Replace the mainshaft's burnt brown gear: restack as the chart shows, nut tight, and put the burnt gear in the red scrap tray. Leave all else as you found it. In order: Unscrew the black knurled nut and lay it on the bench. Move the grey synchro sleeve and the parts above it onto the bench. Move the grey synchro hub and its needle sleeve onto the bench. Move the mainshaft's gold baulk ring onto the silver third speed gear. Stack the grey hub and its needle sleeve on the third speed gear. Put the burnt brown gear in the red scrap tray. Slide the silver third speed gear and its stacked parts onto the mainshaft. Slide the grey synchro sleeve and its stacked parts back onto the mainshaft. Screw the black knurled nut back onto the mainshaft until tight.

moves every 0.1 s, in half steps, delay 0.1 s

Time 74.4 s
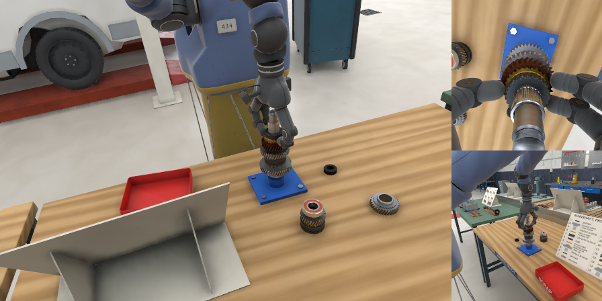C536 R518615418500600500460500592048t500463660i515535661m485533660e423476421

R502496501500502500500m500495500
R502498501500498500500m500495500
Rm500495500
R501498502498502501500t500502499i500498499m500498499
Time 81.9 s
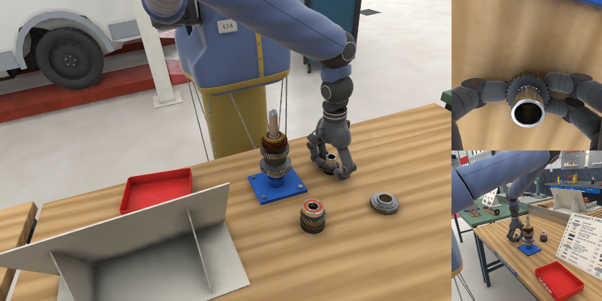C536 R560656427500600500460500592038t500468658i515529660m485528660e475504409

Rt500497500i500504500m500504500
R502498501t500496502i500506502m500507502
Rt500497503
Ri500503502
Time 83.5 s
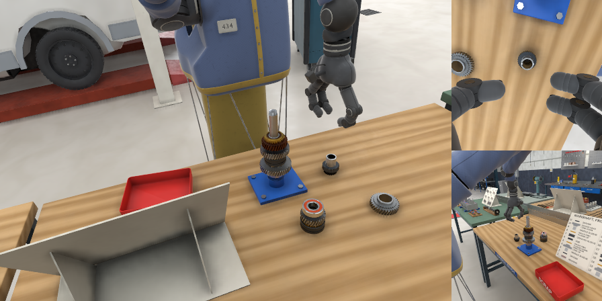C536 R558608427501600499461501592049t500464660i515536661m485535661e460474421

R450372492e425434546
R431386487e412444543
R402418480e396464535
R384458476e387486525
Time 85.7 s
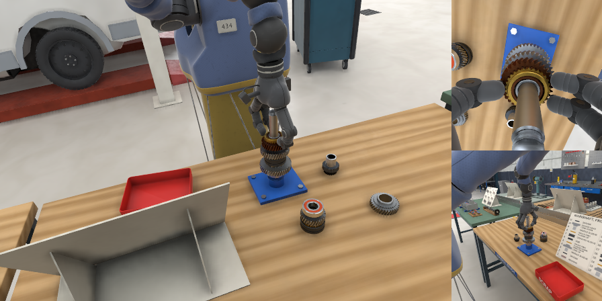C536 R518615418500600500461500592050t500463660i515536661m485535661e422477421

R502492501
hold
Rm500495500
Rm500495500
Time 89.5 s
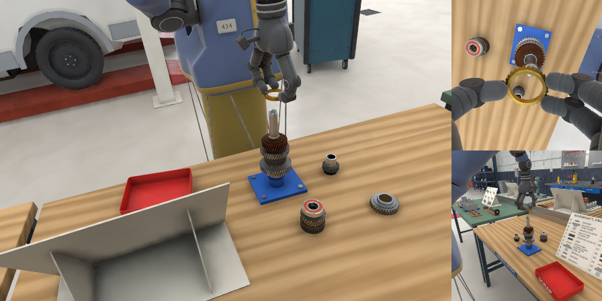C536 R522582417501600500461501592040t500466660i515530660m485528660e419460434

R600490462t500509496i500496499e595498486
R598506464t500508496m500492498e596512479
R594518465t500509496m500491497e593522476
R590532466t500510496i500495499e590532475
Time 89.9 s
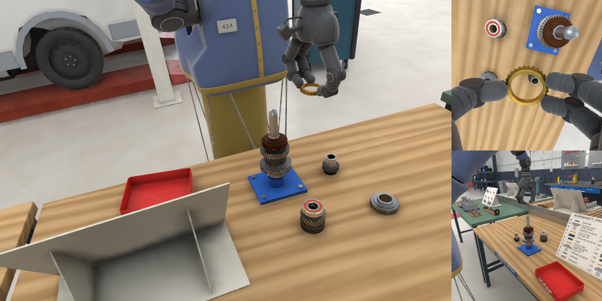C536 R542580408499600501461499592040t500466659i515530660m485528660e440459432

R588544467t500510495i500494498e588538473
R585556468
R581562469
R577566470
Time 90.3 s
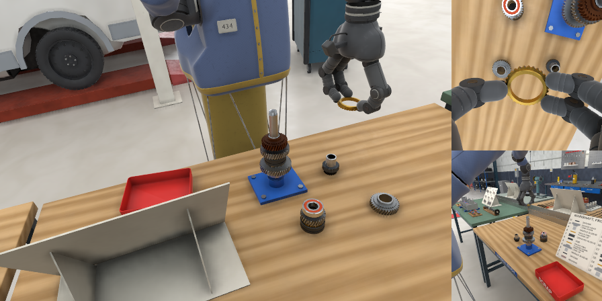C536 R561589401499600501461499592040t500466659i515530660m485528660e460466427

R573568471
R570574474
R566580477e574562483
R555586480e564564483
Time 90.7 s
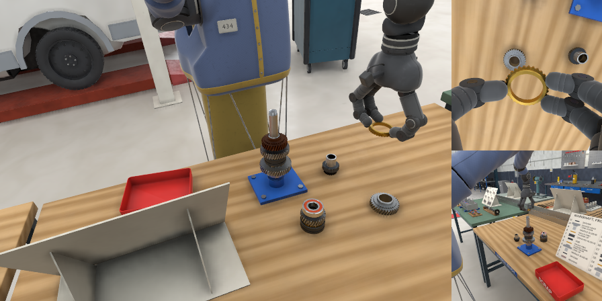C536 R577604394499600501461499592040t500466659i515530660m485528660e478478422

R540590486e550568479
R521588493e529566476
R506580498e515554479
R498558501e506542484
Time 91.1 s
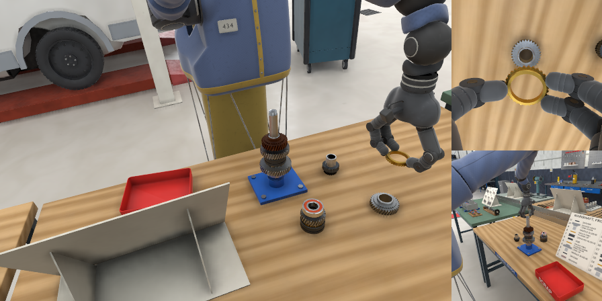C536 R587623391499600501461499592040t500466659i515530660m485528660e490490419

R499532502
R501512504
R501502504t500508497i500497499m500492498
hold
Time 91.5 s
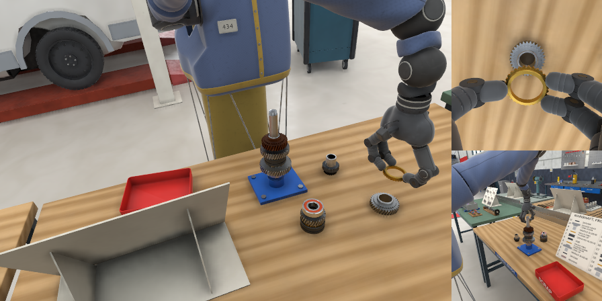C536 R586632390500600500461500592040t500466659i515530660m485528660e490496417

Rm500492497
hold
hold
R500498500
hold
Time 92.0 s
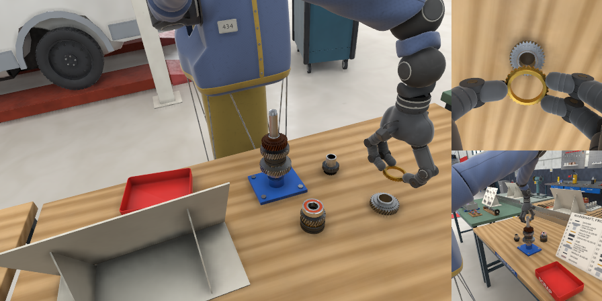C536 R586632391500600500461500592040t500466659i515530660m485528661e490496417

hold
hold
R498504501
R494514500
R489534499
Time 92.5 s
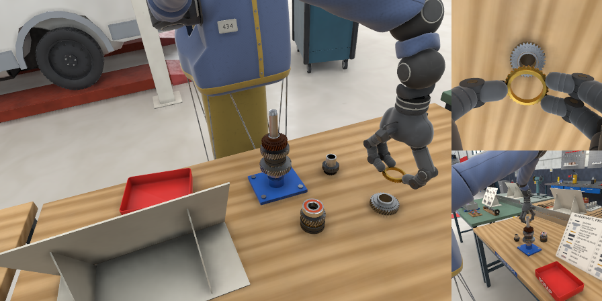C536 R586633390500600500461500592040t500466659i515530660m485528661e490496417

R487548497
R489556499
R496554499
R501542502
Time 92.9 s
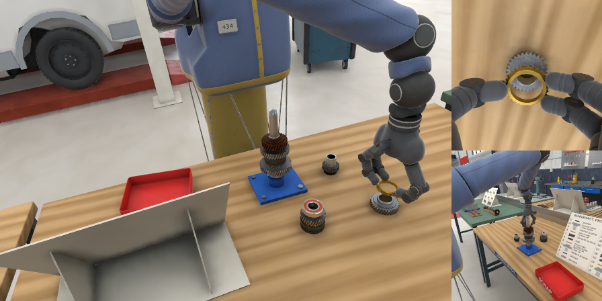C536 R583644389500600500461500592040t500466659i515530660m485528661e489502414

R501524502
R501508504
R501500504
hold
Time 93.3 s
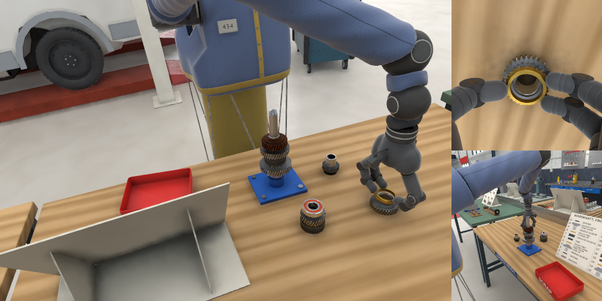C536 R583649389500600500461500592040t500466659i515530660m485528661e490507413

hold
R501500502
R501504502
R501506502e508506500
R502508501
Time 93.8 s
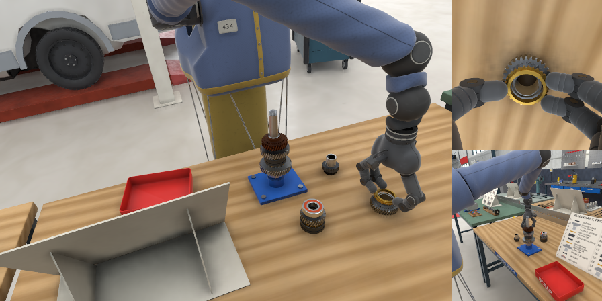C536 R583650389500600500461500592040t500466659i515530660m485528661e490508413

R502506501
R501508502
R501506502
R501506504
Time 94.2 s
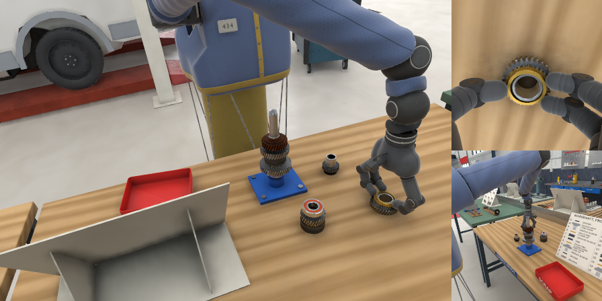C536 R583652389500600500461500592040t500466659i515530660m485528660e491508413

R501504504t500508496
Rt500509496i500496498m500491497
Rt500510496i500495498
Ri500494498m500490497
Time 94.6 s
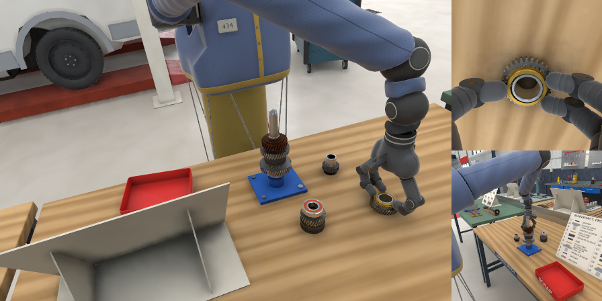C536 R583652389500600500461500592040t500466659i515530660m485528660e491509412

Rt500508497i500496499m500492498
R501500502t500503499i500499499m500497499
R501496502t500499500i500501500m500501500
Rt500498500i500502500m500502500
R501498504500502500500t500496500i500504500m500504500
Rt500495502i500505502m500505500
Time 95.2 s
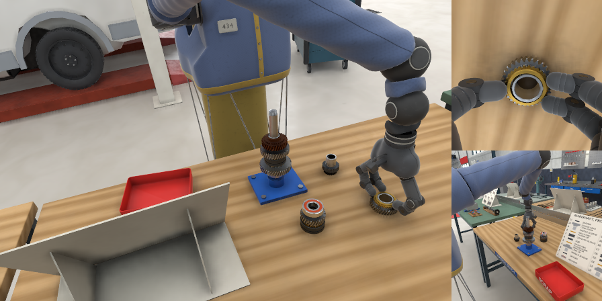C536 R583652389500600500461500592043t500465659i515532660m485529660e491509412

R501496502500500500500t500497502m500507502
Rm500505502
Rt500501501m500503502
Rt500501500
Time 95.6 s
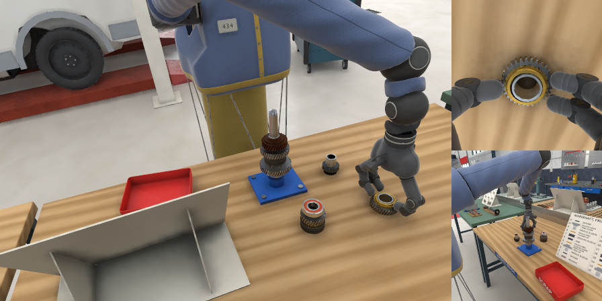C536 R583652389500600500461500592052t500462661i515536662m485536662e491509412

hold
R502496501
R501484504
R499466504
R495438512
R488418526
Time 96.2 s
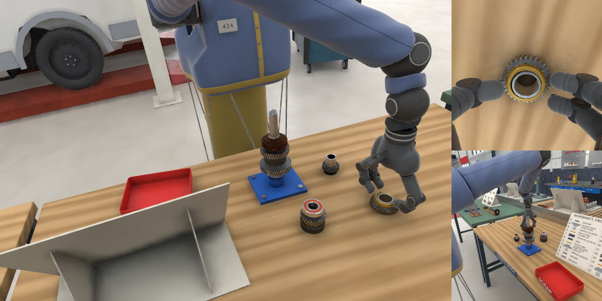C536 R583649389500600500461500592051t500463661i515536662m485536663e490507413

R467430558e461444510
R450456587e450454505
R438480605e444470498
R435494610e447482495
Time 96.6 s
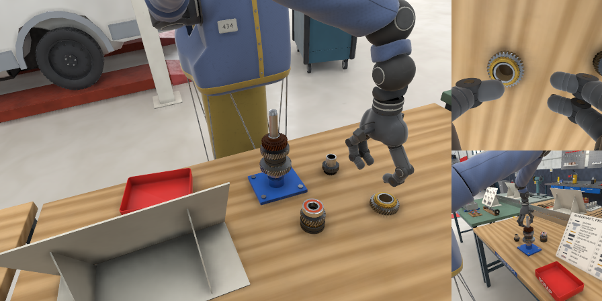C536 R576635400501600499461501592051t500462661i515536662m485536663e481495415

R438502605e455490495
R445502593
R462500570
R477498545
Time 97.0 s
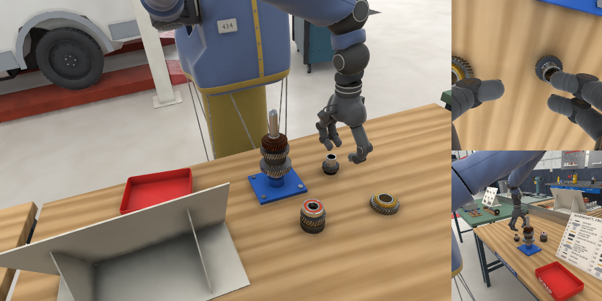C536 R563635422501600499461501592051t500462661i515536662m485536663e470490414

R489500521
R498500507
hold
hold
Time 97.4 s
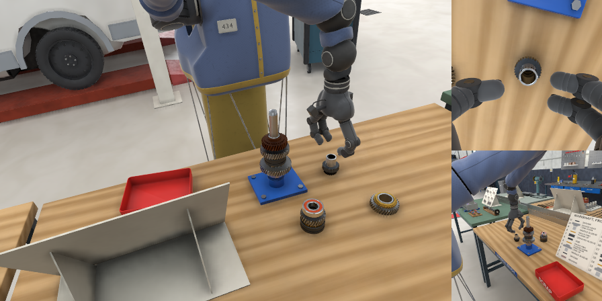C536 R560635427500600500461501592051t500462661i515536662m485536663e468490414

R501510504
R501526504
R502548501500498500500e518534489
R502562501
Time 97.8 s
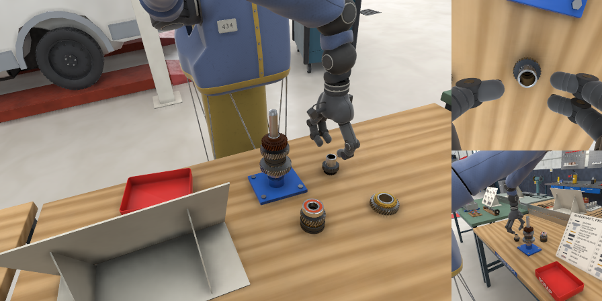C536 R559637427500600500461500592051t500462661i515536662m485536663e469492413

R503564503500500500500
R501556502
R501540504
R501522504
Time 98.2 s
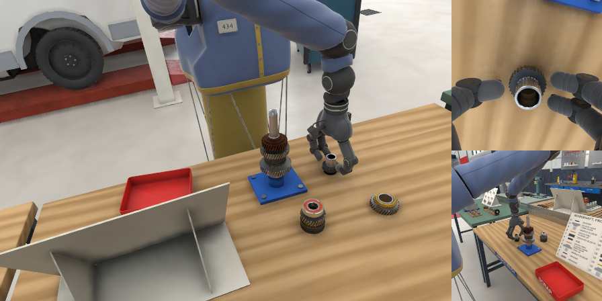C536 R560651427500600500461500592051t500462661i515536662m485536663e473501410

R501508502
hold
hold
hold
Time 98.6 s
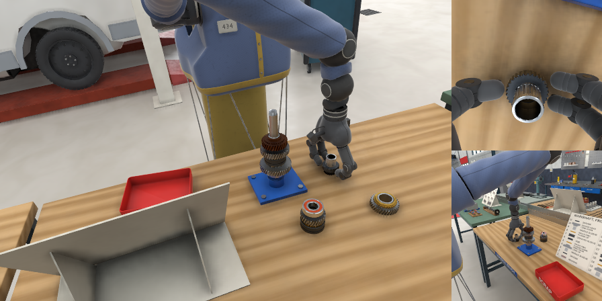C536 R560654427500600500461500592051t500462661i515536662m485536663e473504409

Rt500505498i500495498m500495498
hold
Rm500495498
Rt500502499i500496499
Rt500497501i500494500m500494500
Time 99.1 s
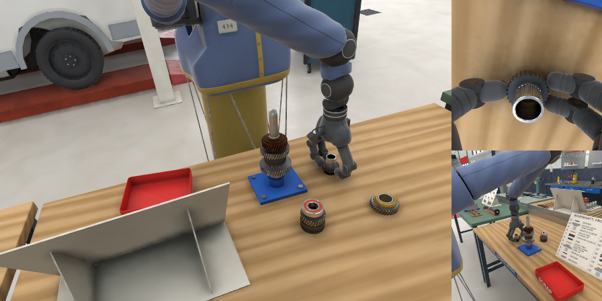C536 R560654427500600500461500592042t500467659i515531661m485532661e473504409

hold
Ri500500499m500498500
Rt500509497i500498498m500499498
Rt500514494i500495497m500496497
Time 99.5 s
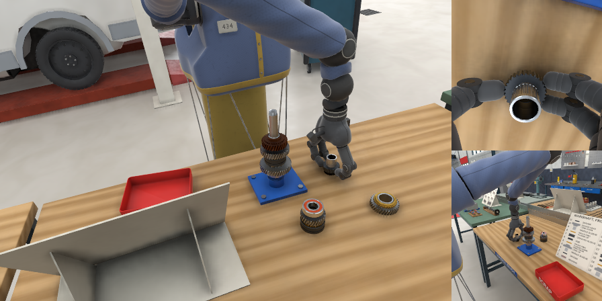C536 R560654427500600500461500592042t500464660i515528660m485528661e473504409

Rt500516493i500491496m500491495
Rt500512495i500490496m500489496
Rt500512496i500489496
hold
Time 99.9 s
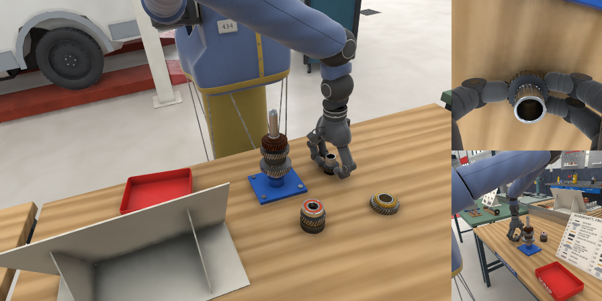C536 R560654427500600500461500592037t500469658i515528659m485529660e473504409

hold
R503486503
R502472501e498480507
R503450497
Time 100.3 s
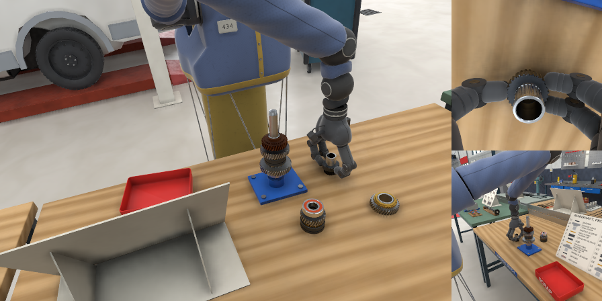C536 R560653427500600500461500592037t500469659i515528659m485528660e473504409

R510436489
R525438469
R537452445
R551472425e531494508
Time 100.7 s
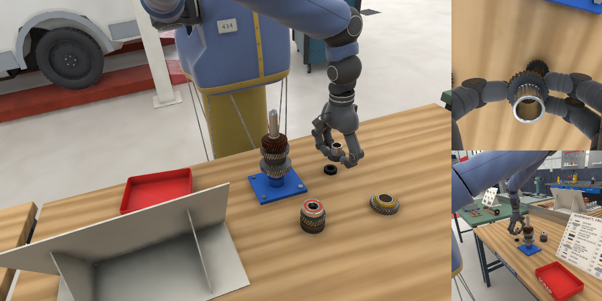C536 R563641422500600500461500592036t500469659i515528659m485528660e472496412

R558486415
R560494412
R558496413
R554496420e551520507
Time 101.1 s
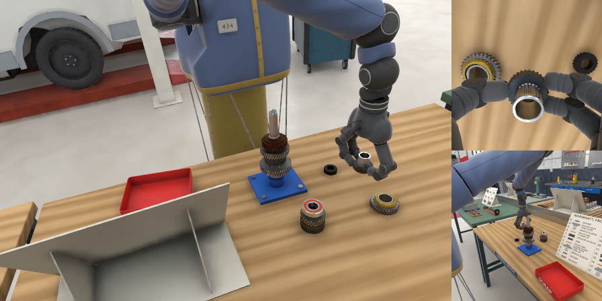C536 R575639404500600501461499592036t500469659i515528659m485528660e479497413

R545496433
R533496452
R522496472
R510496489
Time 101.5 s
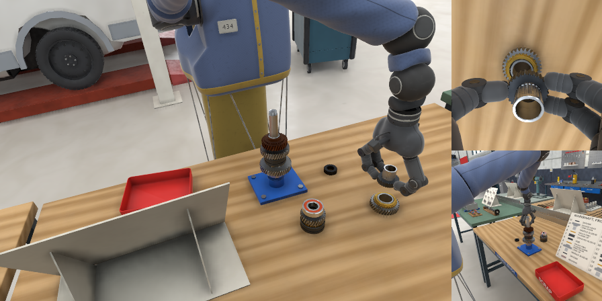C536 R584639391500600501461499592036t500469659i515528659m485528660e488500415

hold
hold
R501498502
hold
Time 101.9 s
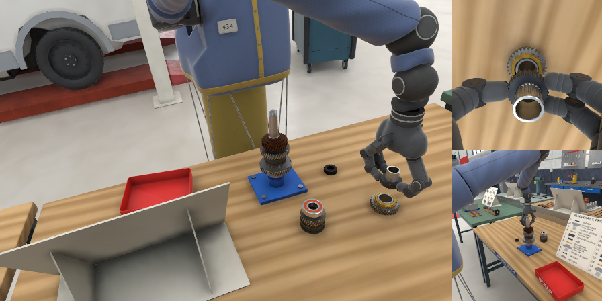C536 R584639390500600500461500592036t500469659i515528659m485528660e489500415

hold
R498506501
R496520499
R495536497
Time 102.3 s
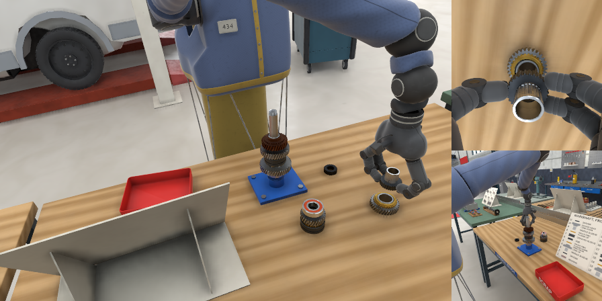C536 R584640389500600500461500592036t500469659i515528659m485528660e489501415

R496544499
R496536501
R499522502
R501514502
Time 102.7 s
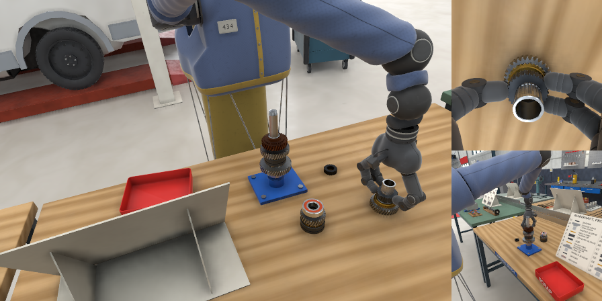C536 R583649389500600500461500592036t500469659i515528659m485528660e490507413

R501510504
R501504504
hold
hold
R502500501t500506498i500494498m500495498
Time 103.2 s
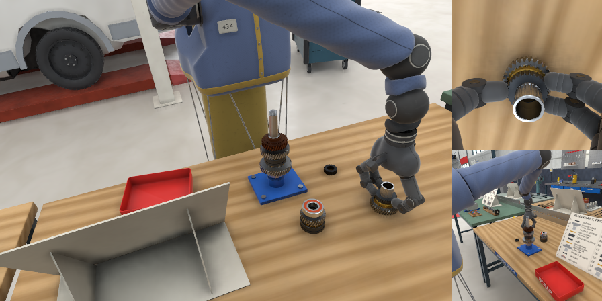C536 R583651389500600500461500592036t500469658i515528659m485528659e490509412

R502498501500498500500t500499500i500499500m500499500
R501498502500500500500t500498500i500501500m500501500
R501498502t500497500i500503500m500503500
Rt500497500i500504500m500504500
Rt500496502i500507503m500506503
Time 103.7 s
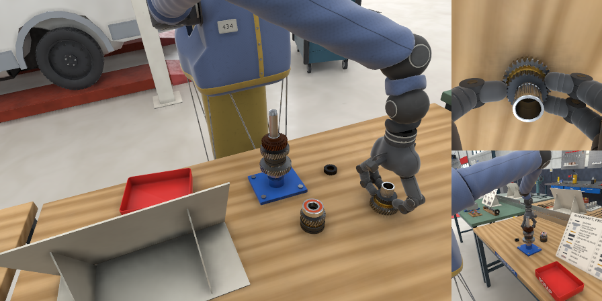C536 R583651389500600500461500592041t500466659i515529660m485530660e490509412

R501492504
R501486504t500498502
R501470502e504480507
R501452502e503470510
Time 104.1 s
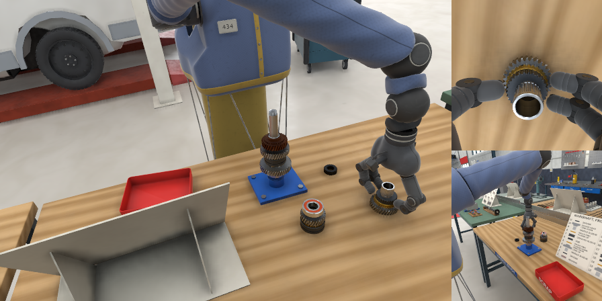C536 R583650389500600500461500592050t500463660i515536662m485535663e490508412

R502430501
R501420502
R501432502
R503454503
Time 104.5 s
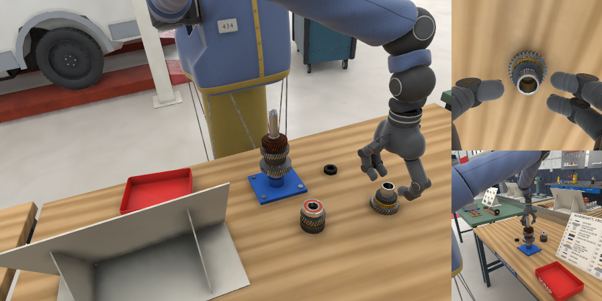C536 R583636389501600500461500592051t500462661i515536663m485536663e487499415

R503480503501500502500
R502492501
hold
hold
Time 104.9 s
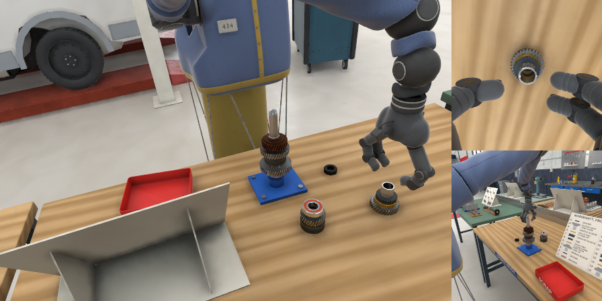C536 R583631389500600500461500592051t500462661i515536663m485536663e487495416

hold
Rt500494506i500507506m500507506
Rt500478515i500524514m500524514
Rt500463517i500536516m500536516
Rt500458510i500540510m500540510
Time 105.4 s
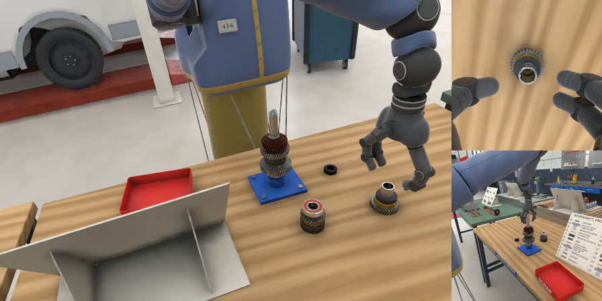C536 R583631389500600500461500592080t500448672i515552673m485551673e487495416

hold
Rt500485499
Rt500492498i500508498m500509498
Rt500494498
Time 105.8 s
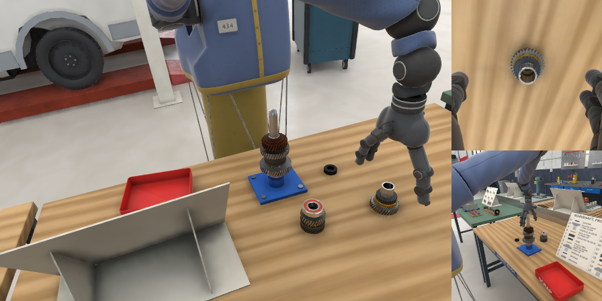C536 R583631389500600500461500592150t500412678i515585679m485585680e487495416

R501496502t500502499i500498499m500498499
R501482502t500511500i500489500m500489500
R499462504t500512500i500488500m500489500
R488432509t500511499i500489499m500490499e483458515
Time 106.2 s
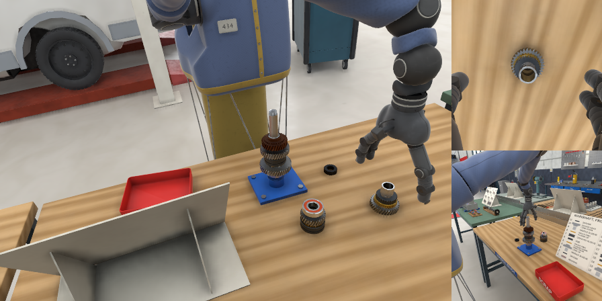C536 R583628389500600500461500592142t500416677i515581679m485581679e487494416

R473408515t500507499i500489499m500490499
R453392525t500506500i500489500m500489500
R434392534t500506500i500488500m500488500
R423396537t500507500i500487500m500488500e418430525
